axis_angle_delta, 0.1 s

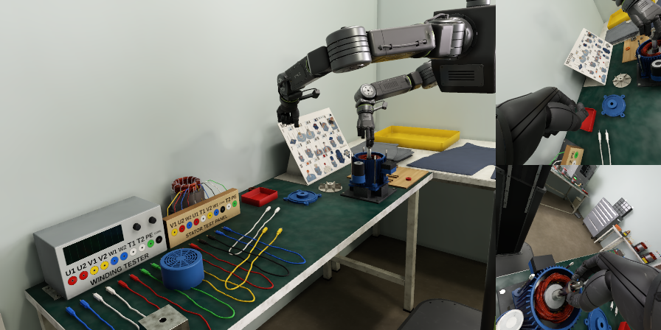R 406 -22 208, 0 1 -100, -53 85 1, 18, tips 12 23 104, 20 55 105, 5 53 105, -9 36 47, -18 35 43. L 508 322 322, 0 1 -100, -75 66 0, 0, tips 29 -54 86, 18 -35 54, 5 -34 53, -9 -32 50, -18 -31 46. Base. Camera -338 1377 627, 68 -67 -29, -72 -69 -8

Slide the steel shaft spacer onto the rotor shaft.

right position: 0.1 0.0 -2.2; rotation: 0.00 -0.92 -0.38 0.1; gripper: 0.3; thumb: 0.1 1.4 -0.4; index: -0.1 -0.6 -0.2; middle: 0.0 -0.7 -0.3; ring: 0.0 0.0 0.0; little: 0.0 0.0 0.0
left position: 0.0 0.0 0.0; thumb: 0.0 0.0 0.0; index: 0.0 0.0 0.1; middle: 0.0 0.1 0.1; ring: 0.0 0.0 0.0; little: 0.0 0.0 0.0
base: 0.0 0.0 0.0
